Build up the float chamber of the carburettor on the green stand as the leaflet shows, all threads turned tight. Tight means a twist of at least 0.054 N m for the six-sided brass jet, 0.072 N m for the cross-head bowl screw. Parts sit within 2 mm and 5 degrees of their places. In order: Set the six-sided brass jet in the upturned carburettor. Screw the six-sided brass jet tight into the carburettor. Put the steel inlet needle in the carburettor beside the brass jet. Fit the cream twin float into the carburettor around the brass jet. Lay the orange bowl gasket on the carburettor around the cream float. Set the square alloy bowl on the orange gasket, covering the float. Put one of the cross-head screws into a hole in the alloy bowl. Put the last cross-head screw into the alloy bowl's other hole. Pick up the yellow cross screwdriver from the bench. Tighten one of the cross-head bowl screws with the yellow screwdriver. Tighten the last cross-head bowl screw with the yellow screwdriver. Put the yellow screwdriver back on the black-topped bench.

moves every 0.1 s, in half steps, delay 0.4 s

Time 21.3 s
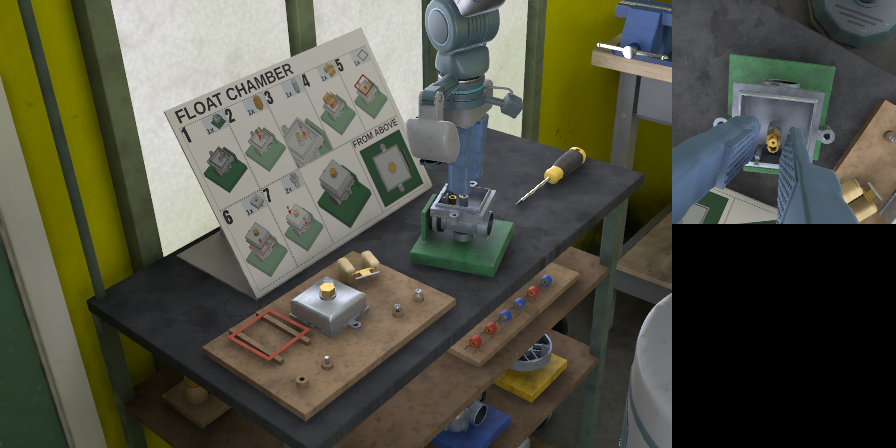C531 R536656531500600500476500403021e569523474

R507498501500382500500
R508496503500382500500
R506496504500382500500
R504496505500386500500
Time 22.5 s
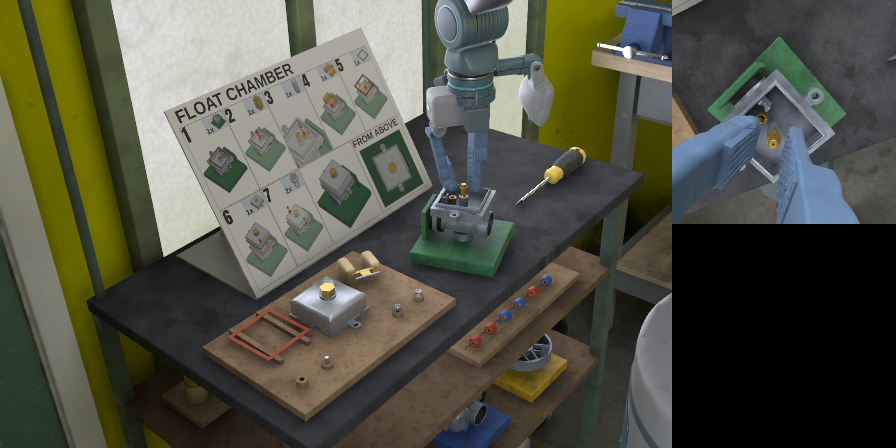C531 R539656534500600500599500515021e571523475

R498512496
R497508497
hold
R498500496500500500487
hold
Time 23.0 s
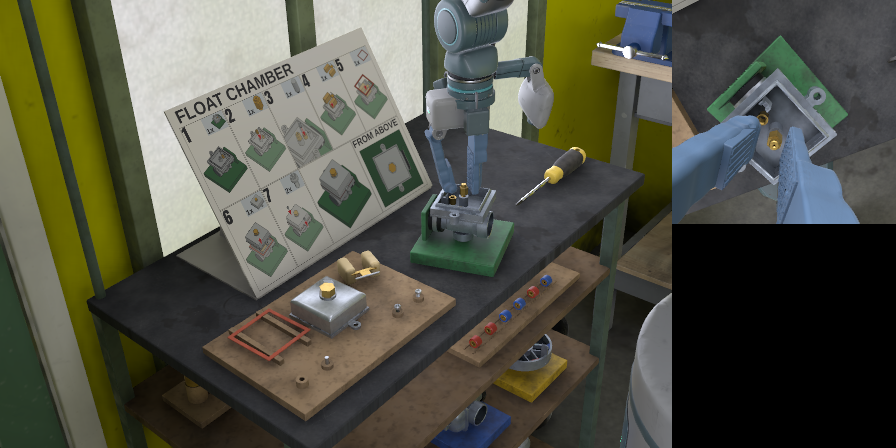C531 R539657534500600500599500514021e570524476

hold
hold
R501498497500504500500
R500498496500524500500
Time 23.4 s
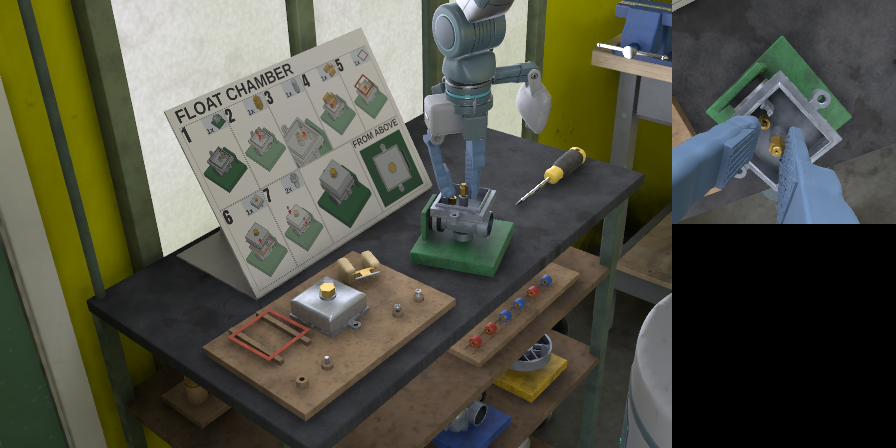C531 R538658534500600500599500514021e570525476

R500498496500550500500
R499498494500582500500
R499500492500606500500
R499500492502616499500
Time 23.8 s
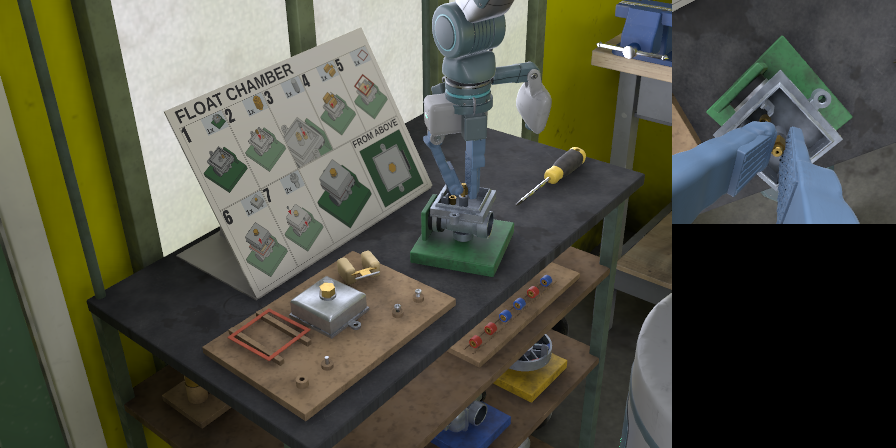C531 R538658534500600500599500511009e569525476

R497500493500618500500
R497500493500618500500
R496500495500618500500
R496500495500618500500
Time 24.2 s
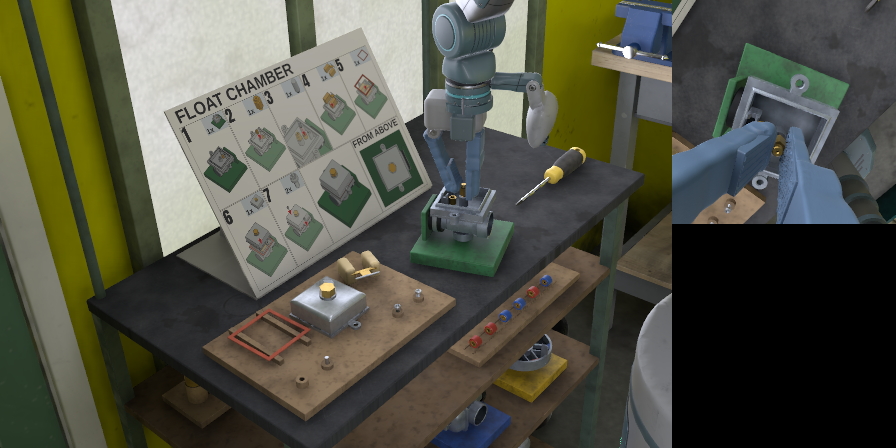C531 R538658533500600500586500449009e569524476

R497500497500618500500
R497500497500618500500
R496500500500618500500
R497500499501618502500
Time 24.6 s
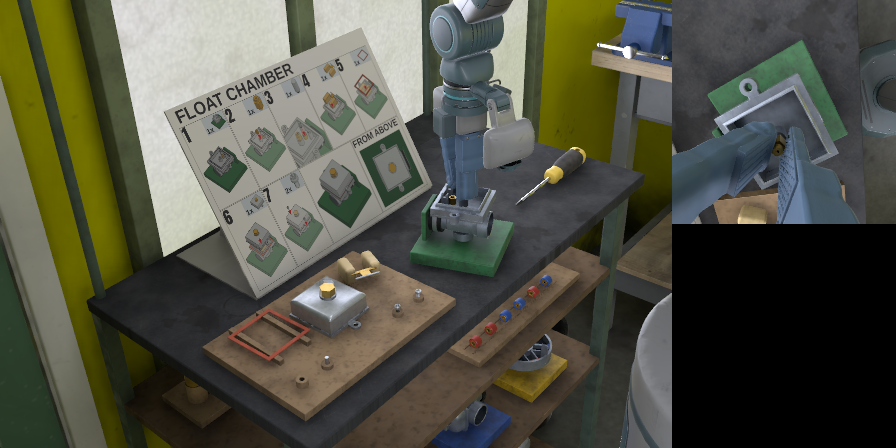C531 R537658532500600500517500401009e569524475

R498500501501618502500
R498500501500618500500
R499500503500618500500
R501500502502620499500
